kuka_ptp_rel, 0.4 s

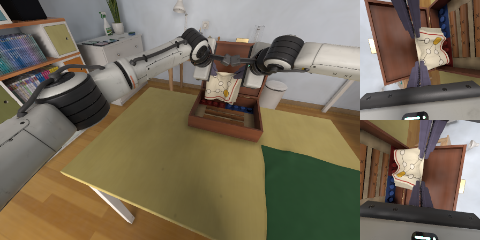R joints 108 45 -104 95 -128 56 -12, 702 -242 191, 83 -2 -56, 54 -20 82, 4. L joints 92 -7 -79 44 63 -47 -57, 735 -149 191, 69 -44 -57, -55 20 -81, 3. Torso joints 215. Base. Head 0 42. Camera 154 0 431, 74 0 -67, 0 -100 0

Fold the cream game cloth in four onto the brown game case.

R: PTP_REL {A1 -1.48, A2 -0.07, A3 -0.39, A4 -0.82, A5 -2.61, A6 -1.79, A7 0.72}
R: GRIP(0.0)
L: PTP_REL {A1 -1.11, A2 -1.16, A3 -0.35, A4 -2.40, A5 -1.02, A6 2.48, A7 -0.46}
L: GRIP(0.0)
